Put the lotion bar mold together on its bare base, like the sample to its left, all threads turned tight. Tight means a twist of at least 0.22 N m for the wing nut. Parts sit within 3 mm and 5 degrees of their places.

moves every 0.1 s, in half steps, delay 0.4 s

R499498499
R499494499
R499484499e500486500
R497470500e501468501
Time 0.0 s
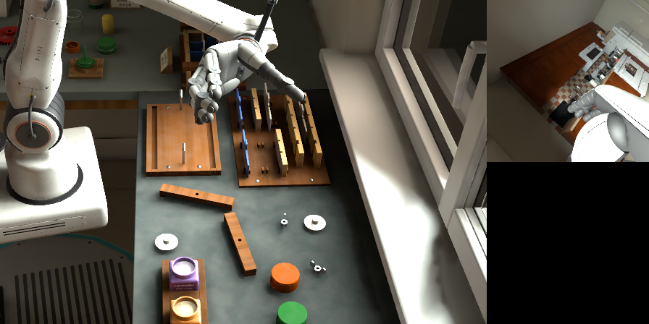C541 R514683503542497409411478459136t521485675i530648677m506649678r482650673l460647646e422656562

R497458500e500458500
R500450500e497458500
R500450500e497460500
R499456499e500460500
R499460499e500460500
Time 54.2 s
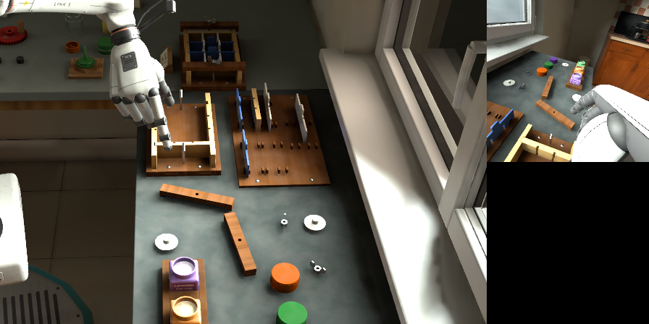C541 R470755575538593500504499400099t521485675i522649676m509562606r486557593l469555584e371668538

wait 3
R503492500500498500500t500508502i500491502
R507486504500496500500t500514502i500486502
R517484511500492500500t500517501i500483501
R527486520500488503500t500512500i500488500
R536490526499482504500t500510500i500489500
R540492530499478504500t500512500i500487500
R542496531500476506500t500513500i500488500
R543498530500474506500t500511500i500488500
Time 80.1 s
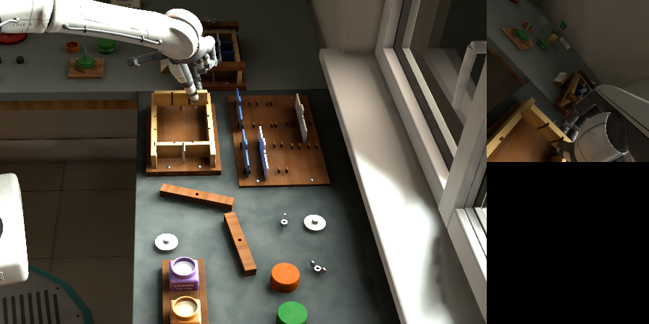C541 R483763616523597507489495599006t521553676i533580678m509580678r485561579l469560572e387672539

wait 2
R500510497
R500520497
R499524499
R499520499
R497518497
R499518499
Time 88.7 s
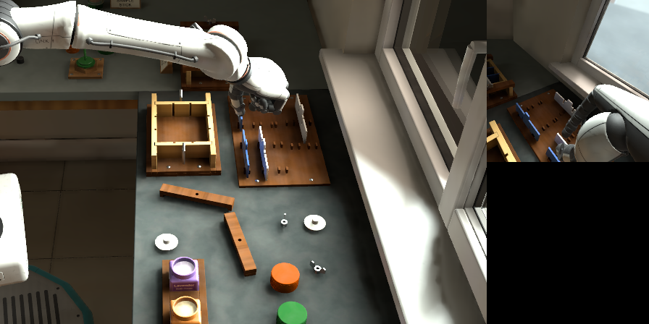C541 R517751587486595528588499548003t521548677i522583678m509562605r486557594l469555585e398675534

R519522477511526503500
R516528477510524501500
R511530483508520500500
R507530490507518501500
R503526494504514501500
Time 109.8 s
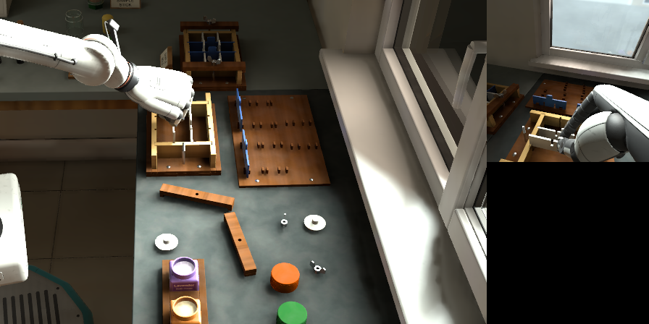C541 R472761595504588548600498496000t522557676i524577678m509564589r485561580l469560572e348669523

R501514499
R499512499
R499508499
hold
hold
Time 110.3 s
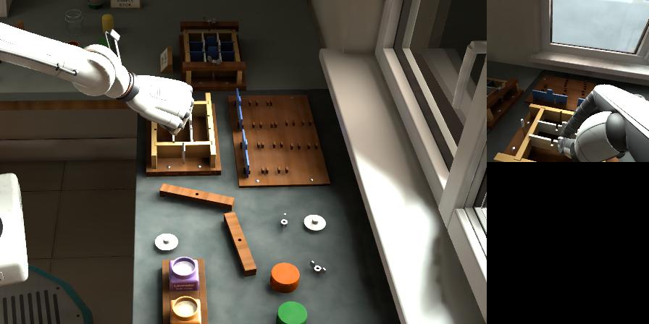C541 R472766595504588548600498496000t522557676i524577678m509564589r485561580l469560572e351668524

hold
Rt502508497i501492497
Rt500499500i500499500
Ri500501500
Rt500499500i500502500
Rt500498500i500502500
Rt500497500i499503500
Rt500494500i499506500m500499506r500497504l501497503
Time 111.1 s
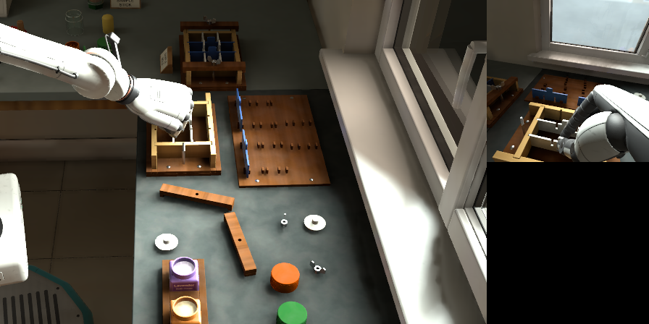C541 R472767595504588548600497496000t522556676i524578678m509564589r485561580l469560572e351668524

R500498500i499504500r501495505l500498504
Ri499503500m500498511r500498508l501497508
Rt499499500m500500506r500499505l501499504
R499490499m499501506r500500504
R500476497m499500503r500500503l500500502
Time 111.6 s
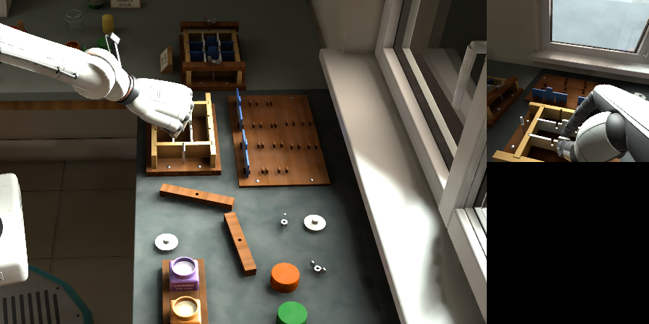C541 R472767595504588548600498496000t522551677i523582678m509563592r485559582l469558574e351668524

R513466507m500500503r500500503
R537464522500498500500m500500503r500500503l500500502
R563472538499494501500m500500503r500500503l501500502
R586486551500492503500r500500503l501500502
R601496559501490501500l501500502
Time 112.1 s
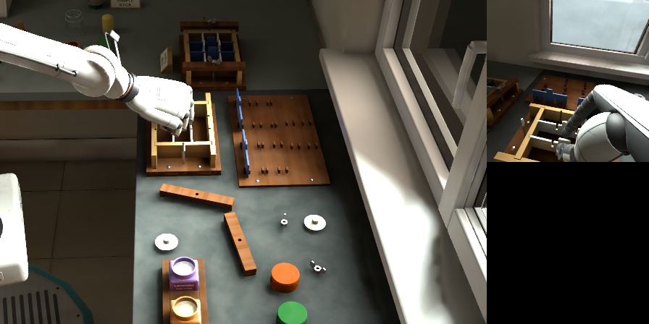C541 R472764595504588548600497496003t521549677i523584678m509562602r486557589l469556580e350668524

R606500562503490500500m500500501l500499502
R599502558503490500500
R585506553503492500500
R565510539l501500500
R542518526503498497500
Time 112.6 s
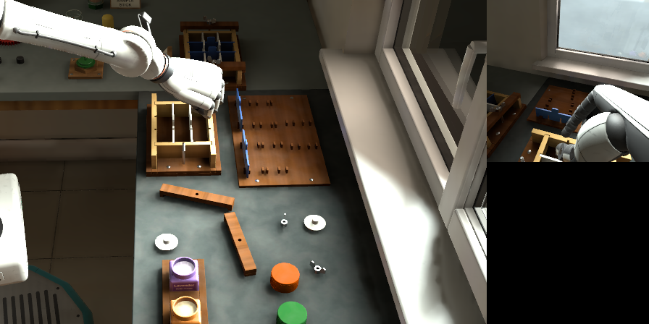C541 R493759608499588547600500503003t521549677i522584678m509562605r486557594l470556583e376669534

R520514514
R507506504
hold
hold
hold
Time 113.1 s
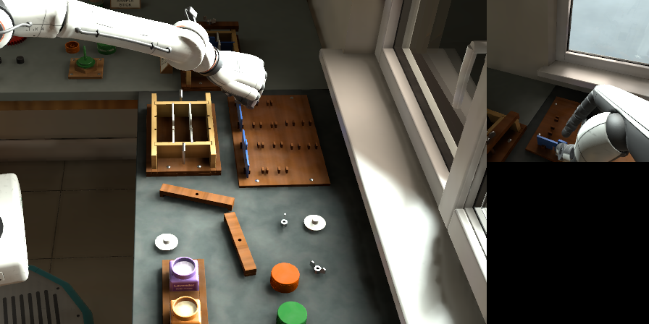C541 R511763619494588548600501510003t521549677i522584678m509562606r486557594l470556584e393674542

hold
hold
R497496497
hold
hold
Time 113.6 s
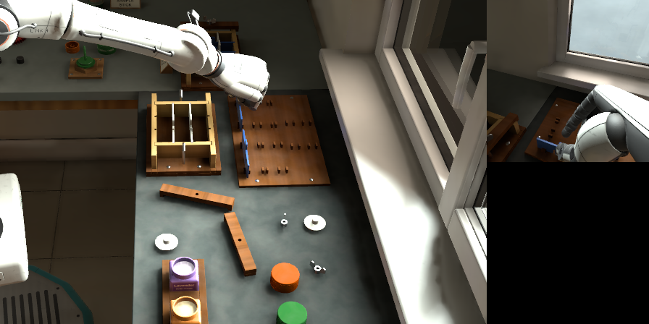C541 R512763619496587548600500509003t521549677i522584678m509562606r486557594l470556584e393674542

hold
R499500499
R499504499
R499508499
R499508499
R499508499501500501500
R500510497
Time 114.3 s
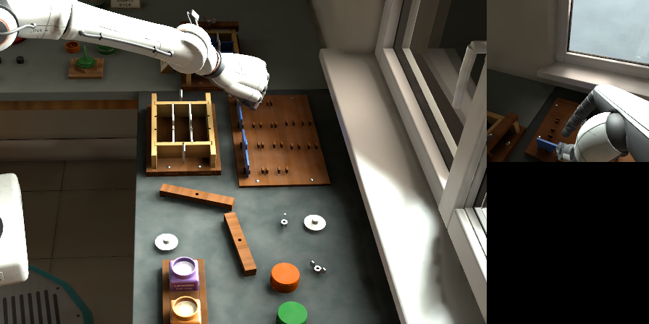C541 R512764619496587548600500509003t521549677i522584678m509562606r486557594l470556584e393674542

R500510497
R499508499
R499508499
R499508499
R499506499
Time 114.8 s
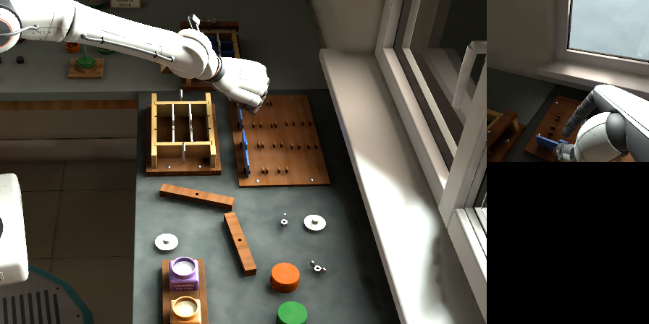C541 R512767619495587549600501509003t521549677i522584678m509562606r486557594l470556584e394675542

hold
hold
hold
Rt500505500i500495500
hold
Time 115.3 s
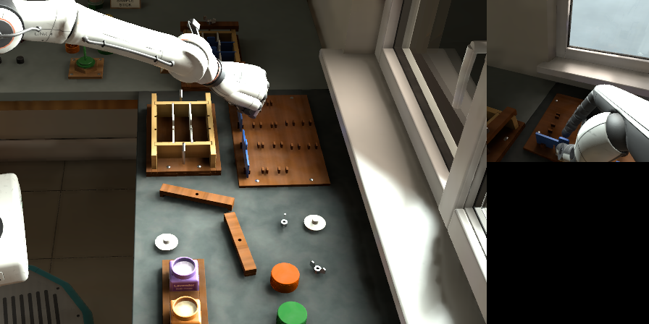C541 R512769619495587549600501509003t521549677i522584678m509562606r486557594l470556584e395675543

Rt500505500i500494500
Rt500505500i501494500
Rt500504500i501494500
Rt500500499i500498500
Rt500505498i501493497m500500499r500500499l500500499
Rt501512496i502488495m500499495r500500496l500500496
Rt502518494i503484493l501500496
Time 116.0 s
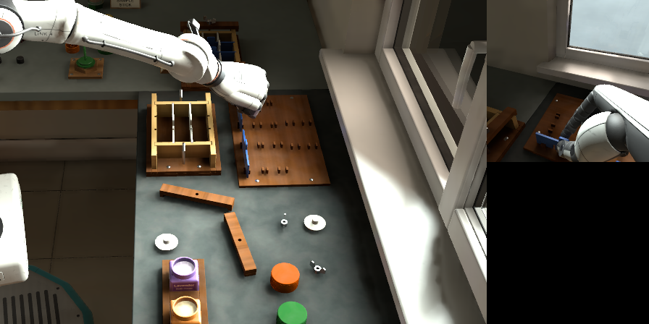C541 R512769619495587549600501509000t521555677i523577679m509562606r486557594l470556584e395675543

Ri503485494m500500495r500500496l501501496
R499488499m500500495r500500496l501501496
R499472499r500500496
R494456497500506500500t501515495m500500496r500501496l500501497
R487444493499516499500m500500496r500501496l500501497
